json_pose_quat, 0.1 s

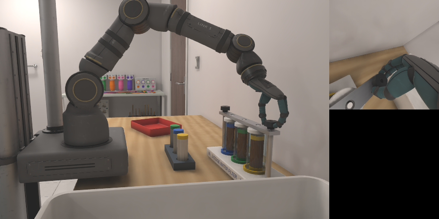R 535 -207 186, 0 0 -100, 33 -94 0, 27, tips 14 18 104, 20 58 105, 5 58 105. Base. Camera 144 -812 328, 18 97 -16, 98 -19 0
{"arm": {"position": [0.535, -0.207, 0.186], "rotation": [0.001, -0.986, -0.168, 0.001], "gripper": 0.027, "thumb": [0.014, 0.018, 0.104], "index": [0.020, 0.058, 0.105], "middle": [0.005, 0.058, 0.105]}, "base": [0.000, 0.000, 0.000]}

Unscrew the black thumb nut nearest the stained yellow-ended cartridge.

{"arm": {"rotation": [0.003, -0.911, -0.413, 0.001], "gripper": 0.012, "thumb": [0.014, 0.033, 0.101], "index": [0.019, 0.051, 0.104], "middle": [0.005, 0.052, 0.103]}}
